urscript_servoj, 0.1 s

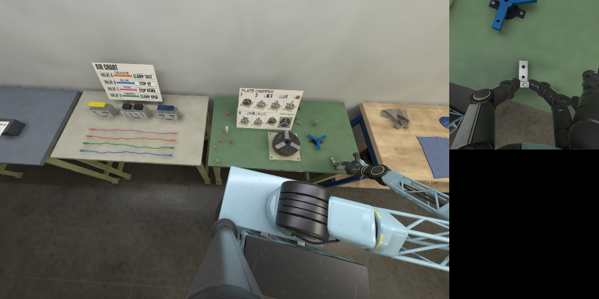R joints 94 79 41 103 -58 14 40, 480 -475 50, 46 16 -88, 42 -91 5, 11, tips 0 -18 175, 30 115 165, 0 17 177, -30 113 167. Torso joints 845. Camera -4 216 1072, 37 9 -92, 23 -97 0
servoj([1.6380, 1.3850, 0.7132, 1.8026, -1.0065, 0.2444, 0.6934])
rq_move(236)
set_thumb([0.000, -0.018, 0.175])
set_index([0.030, 0.115, 0.165])
set_middle([0.000, 0.017, 0.177])
set_ring([-0.030, 0.113, 0.167])
set_torso([0.845])

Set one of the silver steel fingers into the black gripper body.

servoj([1.6381, 1.3841, 0.7134, 1.8034, -1.0064, 0.2442, 0.6937])
rq_move(255)
set_thumb([0.000, 0.003, 0.166])
set_index([0.030, 0.107, 0.170])
set_middle([0.000, -0.014, 0.161])
set_ring([-0.030, 0.106, 0.171])
